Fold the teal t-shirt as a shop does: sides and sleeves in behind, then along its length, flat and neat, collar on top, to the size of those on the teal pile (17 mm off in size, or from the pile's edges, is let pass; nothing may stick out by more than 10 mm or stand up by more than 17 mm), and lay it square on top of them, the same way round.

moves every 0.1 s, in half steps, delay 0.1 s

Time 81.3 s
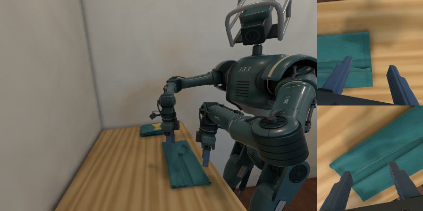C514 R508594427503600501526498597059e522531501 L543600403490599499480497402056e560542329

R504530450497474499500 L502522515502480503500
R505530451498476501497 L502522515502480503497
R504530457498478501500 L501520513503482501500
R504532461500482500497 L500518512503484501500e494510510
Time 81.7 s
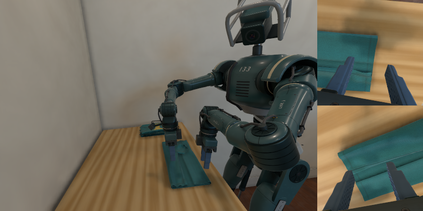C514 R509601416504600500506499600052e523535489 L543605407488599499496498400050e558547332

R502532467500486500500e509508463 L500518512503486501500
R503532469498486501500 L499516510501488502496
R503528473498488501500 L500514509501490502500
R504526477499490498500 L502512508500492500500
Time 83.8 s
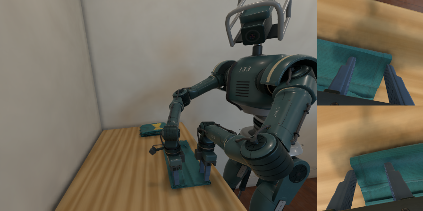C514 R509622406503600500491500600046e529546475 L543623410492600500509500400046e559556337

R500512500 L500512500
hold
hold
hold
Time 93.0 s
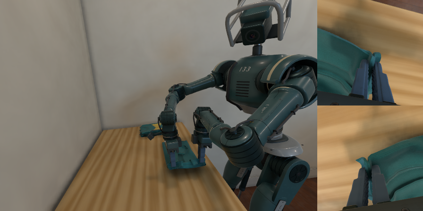C514 R508608414504600494492506599008e525541489 L542608419492599492509493401008e550554348

R499474519495500498500 L497472520496500500500
R497474520496500500500e494482531 L497474520496500500500
R497476520496500500500 L498476522497500502500e477476529
R497478520 L498478522497500502500e473462529
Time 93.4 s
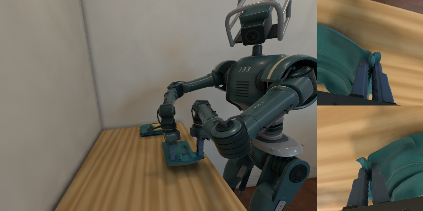C514 R508602419505599491492509599008e524538495 L542603423492599489509490401008e546552354

R498480522496500497500 L498478522496500500500e472456532
R498482522495500498500 L498480522496500500500e475460532
R496482523 L498482522496500500500e481470531
R498482522497500499500 L498484522496500500500e484476529
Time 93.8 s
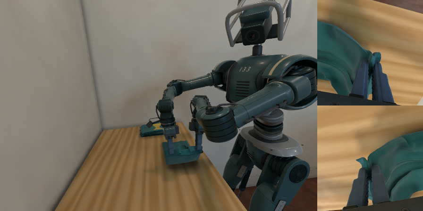C514 R507598423505599488492513599008e523536502 L541598428491599486509486401008e540543360

R499484519497500499500 L497484520e486474528
R497488520496500500500 L497486520498500501500e488476527
R498488517 L497486520498502501500e489478526
R498490517497500499500 L498490517498502501500
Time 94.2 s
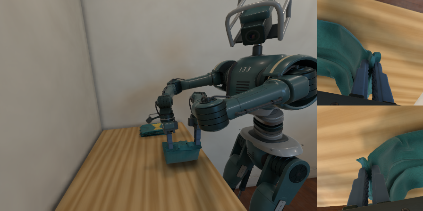C514 R507595428505599485492515598008e523535508 L541595432490598483509484402008e537538366

R499492514 L499492514498500501500
hold
hold
L500500500
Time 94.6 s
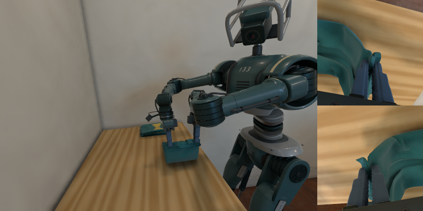C514 R507593430506599484492516598008e524534511 L541593435490598482509483402008e536536370

hold
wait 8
B500499500
B500496500
B500490500
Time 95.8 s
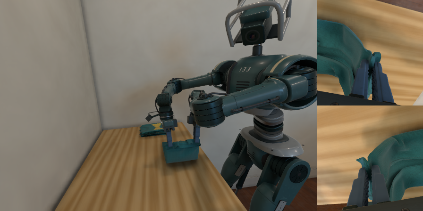C514 R507593430506599484492516598008e524534511 L541593435490598482509483402008e536536371

R499500503 B500484500
B500479500
B499475500
B499472499
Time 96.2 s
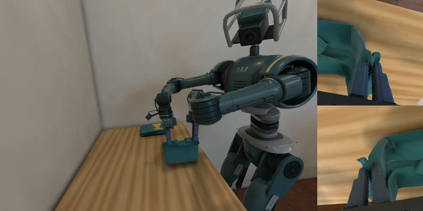C514 R506593436506599484492516598008e523534517 L540593441490598482509483402008e535536377

B500468499
B500466500
B499464500
B499464500
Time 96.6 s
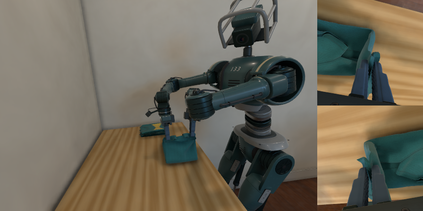C514 R505593450506599484492516598008e522534531 L539593454490598482509483402008e534536390

B500465500
B500466499
B499468499
B499471500
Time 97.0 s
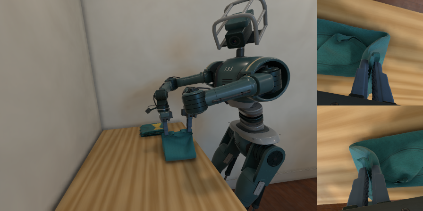C514 R504593465506599484492516598008e521534546 L538593470490598482509483402008e533536406

B500475500
B500479500
B500484500
B500490500
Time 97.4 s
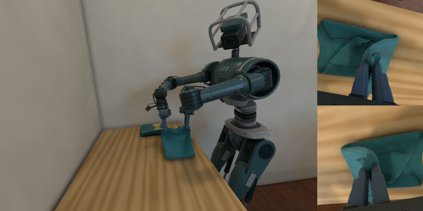C514 R503593477506599484492516598008e520534557 L537593481490598482508483402008e532536417

B500496500
hold
hold
hold
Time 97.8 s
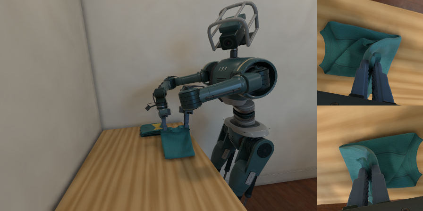C514 R502593479506599484492516598008e520534560 L536593484490598482508483402008e531536420

L500500500
hold
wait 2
R500504504497500499500 L500504504497500499500
R499506507494498501500 L499508507496500500500
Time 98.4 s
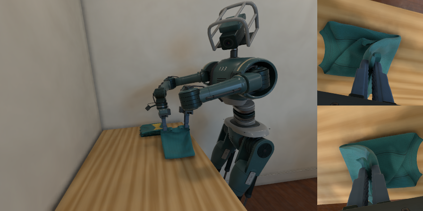C514 R503593479506599484492516598008e520534560 L536593484490598482508483402008e531536419

R500510509494498501500 L500512509496500500500e497500520
R500512509495500498500 L500514509495500498500e496490521
R500516512495500498500 L499516510495500498500e495486528
R500516512493500499500 L498516513496500500500e496490530
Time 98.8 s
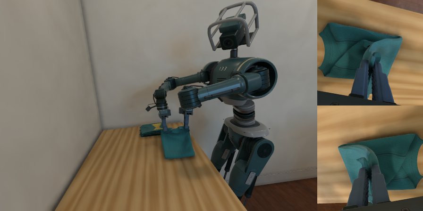C514 R503595481506598480492520598007e521536564 L536596485490597479509479403008e531536423

R500518512493500499500 L501518513494500501500e497498527
R500518512493500499500 L500518512493500499500
R500520512493500499500 L500520512493500499500
R498522513493500499500 L500520512493500499500
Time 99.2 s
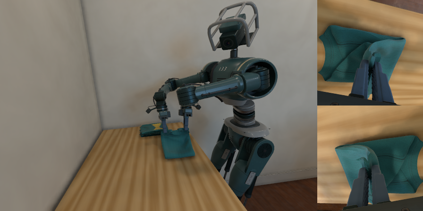C514 R502599483506597475492525596007e523539568 L536600488490596474509475404008e530535429

R500522512493500499500 L501522513493500499500
R501522513493500499500 L500522512492500498500
R500522512492500498500 L500522512492500498500
R500524512492500498500 L500524512493500499500
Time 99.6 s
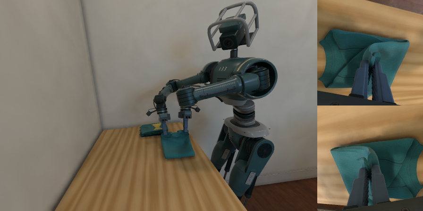C514 R502604486506595470492530595007e525542573 L536604491491594468508469405008e530537435

R500524512491500500500 L500524512493500499500
R500524512491500500500 L500522512493500499500
R500524509492500498500 L500522512493500499500
R500524509492500498500 L499524510491502500500
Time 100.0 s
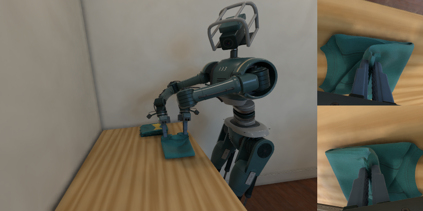C514 R502609489507593464492536593007e528546577 L536609493492593463508464407008e532540441

R499522507491500500500 L499524507491502500500
R499520507493500499500 L499522507493500499500
R499520507493500499500 L500520504493500499500
R501520506493500499500 L500518504493500499500
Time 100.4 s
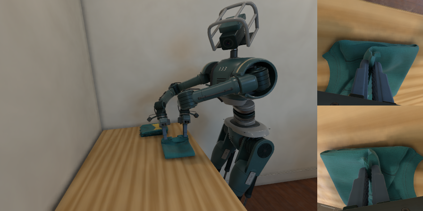C514 R502614491508591459492542591007e530549580 L536615495492590457508458410008e533543447

R500518504493500499500 L501518506495500498500
R499516503493500499500 L500518504495500498500
R499516503495500498500 L499514503495500498500
R500512504495500498500 L499512503496500500500
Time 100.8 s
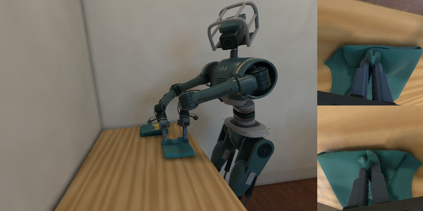C514 R502618492508588454492547588007e532552581 L536619496492588453507453412008e535546451

R501508502 L501508502
hold
hold
hold
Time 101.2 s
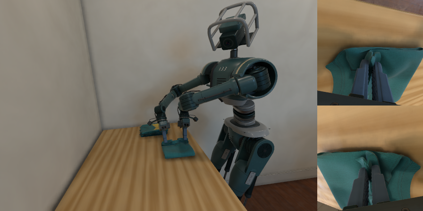C514 R502620492509587452493549587007e533553582 L536620496492587451507452413008e536547453

hold
R500498500500500500511 L500498500499498498510
R500496500503500501521 L500496500499498498520
R500494500507500501500 L500496500504500500500
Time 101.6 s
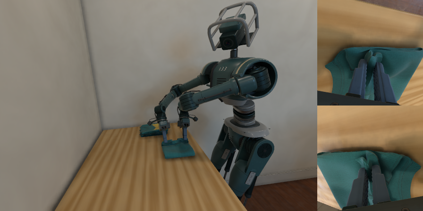C514 R502620492509587452493549587013e533553582 L536620496493587451508451413017e536547453

R500496500513500502500 L500496500512500500500
R500498504517500502500 L499498503517500502500
R499498510522500502500e482478480 L498498508522500502500e491490471
R497500515523500504500e482478480 L497500515523500504500
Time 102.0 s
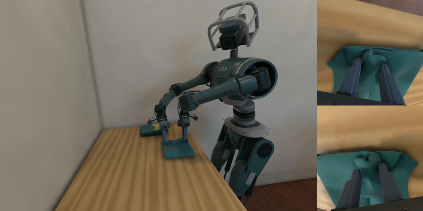C514 R502619493508592461492539592028e531551580 L536619497493591459508460409028e534546449

R496502521523500504500e485480485 L497502520523500504500
R497504524522500502500e490486490 L497504524522500502500
R497502527520500503500 L497502527520500503500
R496500530517500502500 L498502529517500502500
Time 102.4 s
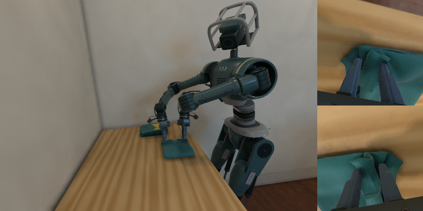C514 R501619497506597477492523597028e528547577 L535620501491596475509476403028e533546444

R497500527514500501500 L497500527514500501500
R497500527512500500500 L497500527512500500500
R497496527510500501503 L497498527510500501503
R497490524510500501500 L497490524510500501500
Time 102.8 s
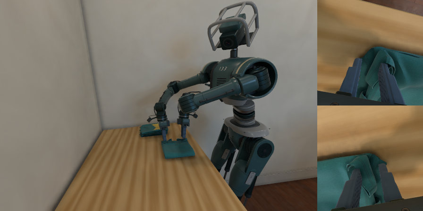C514 R501619503505599487491514599029e527545577 L535620507490598485509486401028e534547443

R499482519510500501506 L499482519510500501508
R499476510507500501500 L498476508507500501500
R498472501505500502509 L500472500504500500510
R499468494 L502468495503502501500
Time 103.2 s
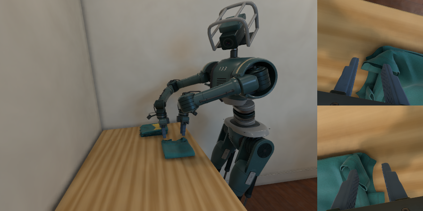C514 R500615507504600493491507599041e527542578 L534615511490599491509492401040e533546443

R501466490504500500512 L501464493505500502513
R501464490504500500500 L500464488505500502500
R502464487504500500514 L501464486504500500514
R502466483504500500500 L500466484e493476479
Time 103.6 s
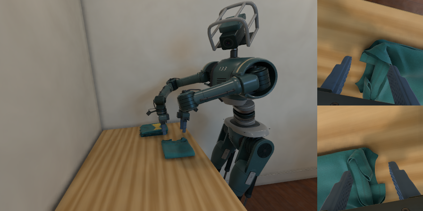C514 R501608505504600496491504600062e525539576 L535608509489599494508495400062e532543439

R502468478504500500513 L503468480503500501513
R502470474503500501500 L502468474503500501500
R501470470503500501513 L503470469503500501512
R504472466503500501500 L503472464
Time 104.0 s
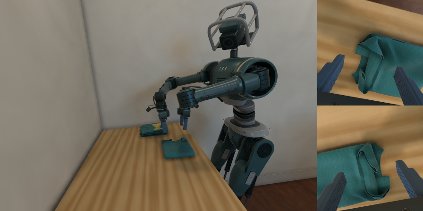C514 R501600500504600498491502600083e523536572 L535601504488599497509498400083e531538433

R504474461503500501511e487482464 L504474461502500499511
R505478459 L505478459502500499500
R504482457502500499507 L505482456500500500508
R505486459 L505486459500500500500
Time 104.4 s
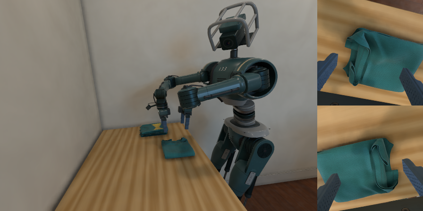C514 R502595491504600500491500600102e520533564 L536595495488599498509499400102e531536423

R505488459501500502504 L503488460500500500504
R505492463 L505492463
R503494469 L503494469
R501498481 L501498481
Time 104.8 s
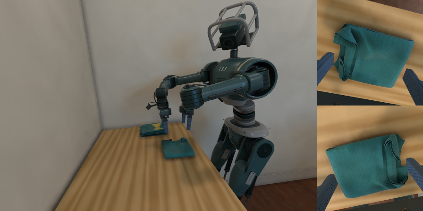C514 R503593483503600501491499600109e519532556 L537593487488599498508499400110e532534414

hold
L500500500
hold
R500500500500500500497 L500500500500500500497
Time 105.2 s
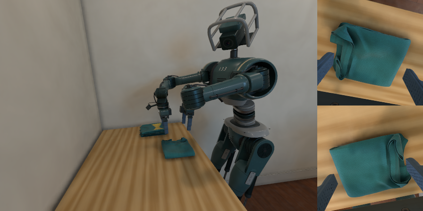C514 R503593481503600501491499600109e519532553 L537593485488599498508499400110e533534412

R500504500 L500506500
R501510502500500500488 L498512501502500499491e501500502
R501520502 L497520502
R501528502500500500487 L497526502500500500487
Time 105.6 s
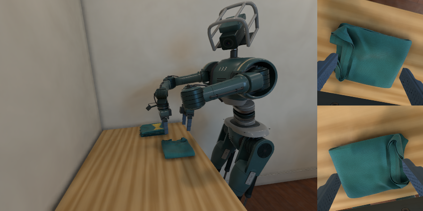C514 R503594481503600501491499600097e519532554 L537594485489599499509500400098e533534412

R501536502 L497534502502500499500
R501540502502500499483 L495540503503500501483
R501546502 L494544501
R501548502502500499481 L495548503502500499481
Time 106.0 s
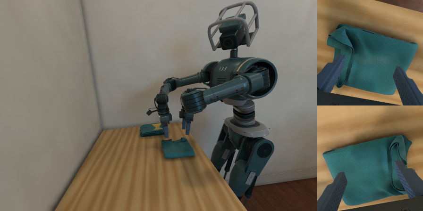C514 R503602481504600502491499600072e519536553 L536602486489599500509501400073e533538412

R500548504 L495548503
R500548504501500502482 L495548503503500501482
R501546502e503516494 L494544501503500501500
R503542501500500500488 L494542501502500499487
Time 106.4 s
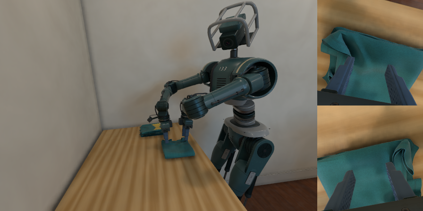C514 R503613482503600503492497600046e520542552 L535613487489599501509502400046e535544412

R501536502 L495538503
R499530503502500499497 L497530502502500499496e502508503
R501522502 L498520501e501504502
R501516502 L498512501
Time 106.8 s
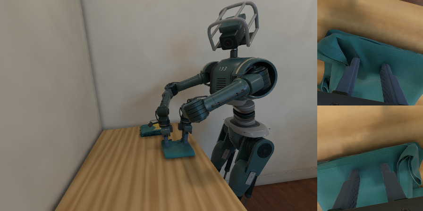C514 R503620483504600504492497600034e521545551 L533620487490599502509503400034e536547413

L500508500
L500502500
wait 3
R500500500
R500502500 L500502500
R500504500 L500504500
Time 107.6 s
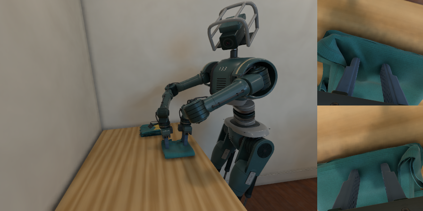C514 R504622483504600504492497600034e521546550 L533621487490599503509503400034e536548413

R500504500 L500504500
R500504500 L500504500
R500504500
R500504500 L498504501
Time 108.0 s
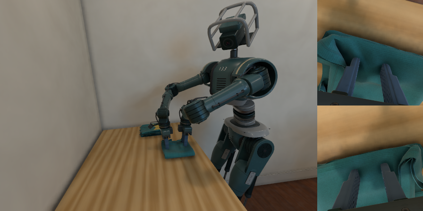C514 R503622483504600504492497600034e522546550 L533622487490599503509503400034e536549413

R500504500
R500504500 L500504500
R502504499
hold
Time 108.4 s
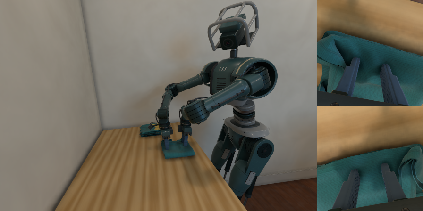C514 R503623483504600504492497600034e522547550 L533623487490599503509503400034e536549413

R500502500
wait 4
L500502500
R500502500
L500502500
L500504500
R500502500
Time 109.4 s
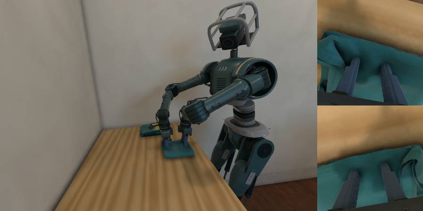C514 R504624483504600504492497600034e522547550 L533623487490599502509503400034e536549413

R500504500 L498504501
hold
L500502500
R501502502500500500508 L500502500501500502508
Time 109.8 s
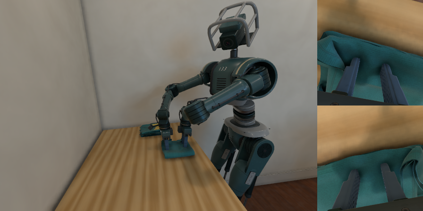C514 R503624483504600504492497600034e522547550 L533624487490599502509503400034e536549413

R500502504 L499502503
R499502507500500500514 L499502507500500500511
R499500507 L499500510
R499500510500500500508 L499502510500500500508
